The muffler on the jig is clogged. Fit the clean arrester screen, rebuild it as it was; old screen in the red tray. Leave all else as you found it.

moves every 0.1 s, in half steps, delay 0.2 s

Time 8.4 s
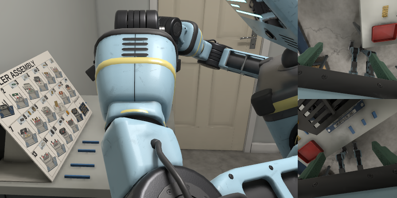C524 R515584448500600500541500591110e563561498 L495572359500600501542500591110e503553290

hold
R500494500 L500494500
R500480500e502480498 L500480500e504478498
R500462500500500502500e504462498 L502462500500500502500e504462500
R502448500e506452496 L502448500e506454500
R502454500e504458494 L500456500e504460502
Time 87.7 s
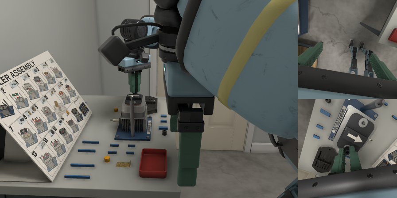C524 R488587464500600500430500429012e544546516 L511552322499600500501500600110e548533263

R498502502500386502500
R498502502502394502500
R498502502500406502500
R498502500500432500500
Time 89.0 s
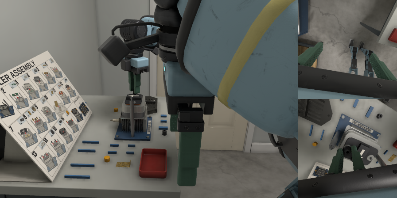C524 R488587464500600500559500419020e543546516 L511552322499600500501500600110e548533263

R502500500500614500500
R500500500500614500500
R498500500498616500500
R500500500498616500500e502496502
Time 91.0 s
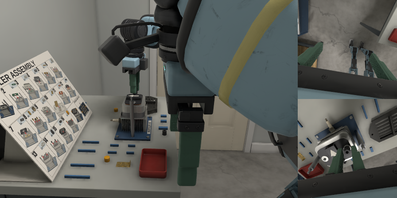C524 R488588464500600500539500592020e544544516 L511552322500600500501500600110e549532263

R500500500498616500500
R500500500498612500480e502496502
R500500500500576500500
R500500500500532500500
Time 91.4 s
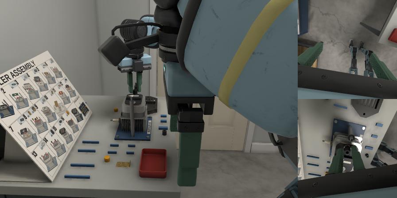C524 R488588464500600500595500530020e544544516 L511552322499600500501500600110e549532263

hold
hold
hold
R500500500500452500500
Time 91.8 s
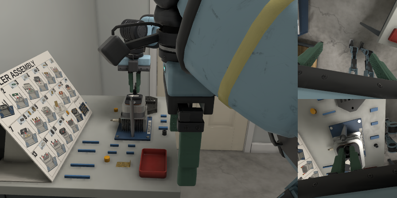C524 R488588464500600500600500496012e544544517 L511552322499600500501500600110e549532263

R500500500500404500500
R500500500500386500500e500496500
R500500500502386500500
R500500500502384502500
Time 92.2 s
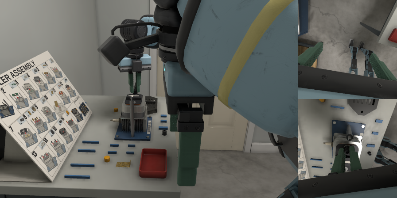C524 R488588464500600500595500530012e544544516 L510552322499600500501500600110e549532263

R500500500500384502500
R500500500500384500500
R500500500502384500500e500498500
R500500500502384500500
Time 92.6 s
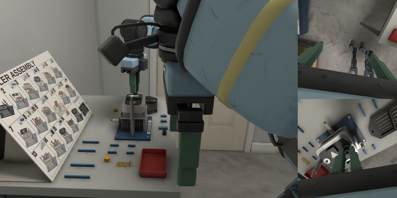C524 R488588464500600500530500595012e544545516 L510552322499600500501500600110e549532263

R500500502502384500500
R500500502502384500500
R500500502502384500500e502498502
R500500502502384502500
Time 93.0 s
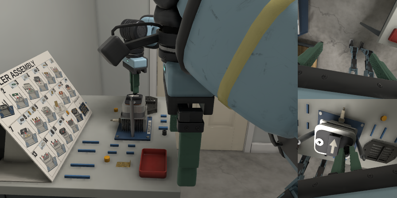C524 R488587464500600500447500585012e544545516 L510552322499600500501500600110e549532263

R500500502502384502500
R500500502502384500500
R500500502502386500500e500498500
R500500502502384502500
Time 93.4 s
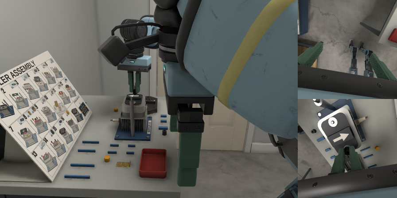C524 R488587464500600500401500516012e544545516 L511552322499600500501500600110e549533263

R500500502502384502500
R500500502502384500500e500500500
R500500502502384500500
R500500502500384502500
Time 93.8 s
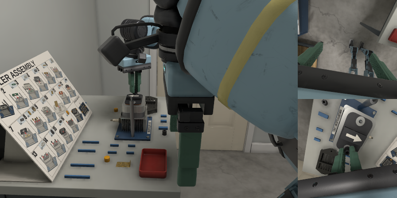C524 R488587464500600500417500444012e544546516 L511552322499600500501500600110e549533263

R498500502500384502500e502498502
R498500502502386502500
R498500502502392502500
R498498502500432500500
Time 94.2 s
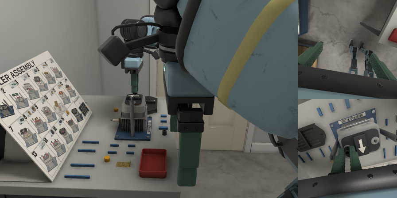C524 R488587464500600500498500400012e544546516 L511552322499600500501500600110e548533263

R500494500500474500500
hold
hold
hold
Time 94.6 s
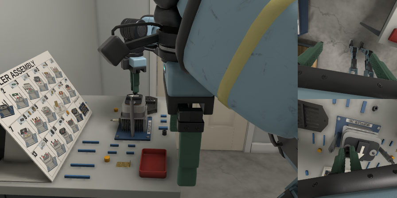C524 R488587464500600500539500408012e544546516 L510552322499600500501500600110e548533263

R500490500
R500478500500506500500
R502468502500528500500
R508464506500554500500e506478504
R519468515500580500500
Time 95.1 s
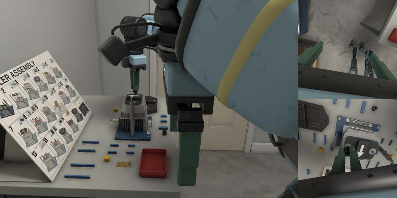C524 R488584464500600500537500407012e543545516 L510552322499600500501500600110e548533263

R529476525498596500500
R540494534498602498500
R546510540498604498500
R548524540500604498500e554504538
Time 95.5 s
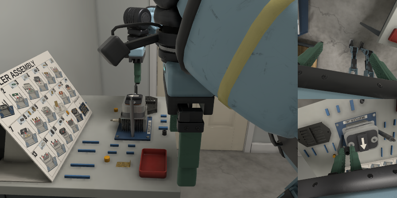C524 R492578467499600500484500401012e547542519 L510552322499600500501500600110e549532263

R546532540500604498500e554504534
R544538536500604500500e558512533
R540544534500604500500e555512530
R537548532500604500500
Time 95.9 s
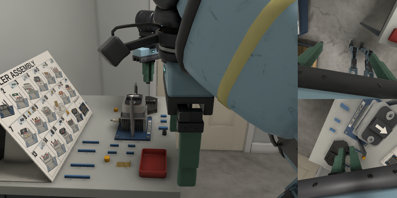C524 R501582476500600500420500440012e558543527 L511552322499600500501500600110e548533263

R535550530498604498500
R531554529498604500500
R529558525500602500500
R525560523500602500500
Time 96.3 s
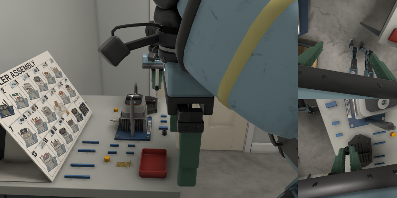C524 R510592483500600500401500513012e569547532 L511552322499600500501500600110e549533263

R521562519498604500500
R517564515498604500500
R513562511500600500500
R506552506500590500500
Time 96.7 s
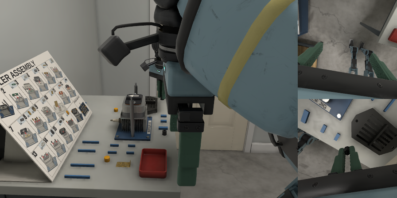C524 R515605488500600500438500578012e577550535 L511552322499600500501500600110e549532263

R502540502500572500500e502502502
R500528500500540500500
R500518500500514500500
R500510500
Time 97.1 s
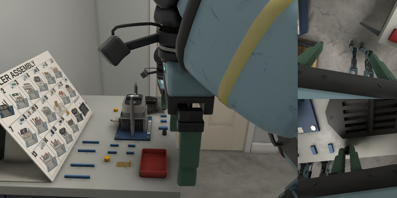C524 R517616489500600500498500600012e579552535 L510552322499600500501500600110e549533263

hold
hold
R500502500500500500515
R500502500500500500512
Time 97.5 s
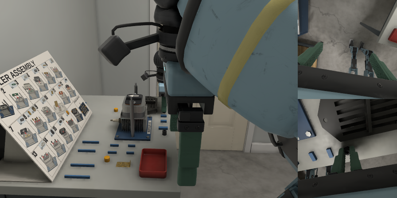C524 R517619489500600500504500600012e578552535 L511552322499600500501500600110e549533263

hold
hold
hold
hold
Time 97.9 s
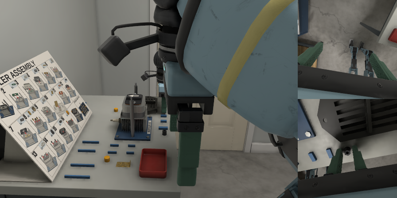C524 R517619489500600500504500600024e578552535 L511552322499600500501500600110e548533263

R500490500
R500476500
R498452496
R492432490500500500509
R481416477
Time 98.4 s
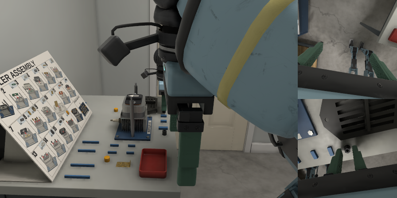C524 R517616489500600500504500600024e578552535 L510552322499600500501500600110e548533263

R468408463
R456412450e431480477
R447422440e418476468
R441432433500500500500e412474458
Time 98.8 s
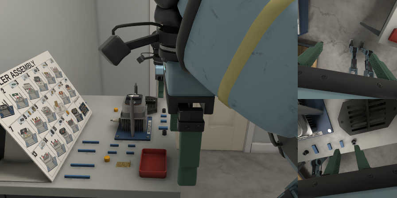C524 R512597483500600500504500600033e573549534 L511552322499600500501500600110e548533263

R437442427
R432458423
R432474423
R441500435
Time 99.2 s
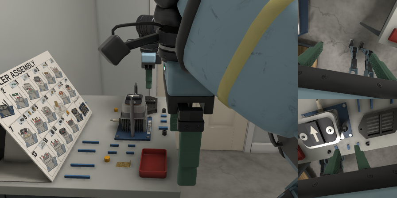C524 R499583469500600500504500600033e555544525 L511552322499600500501500600110e548533263

R456520450
R477526473
R492518492
R500510502
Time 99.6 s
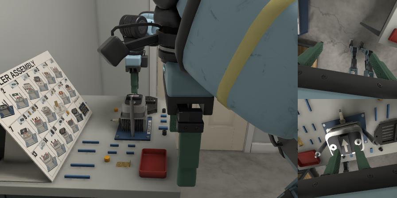C524 R488584455500600500504500600033e540543512 L510552322499600500501500600110e548533263

hold
hold
hold
R500508500
R498514500
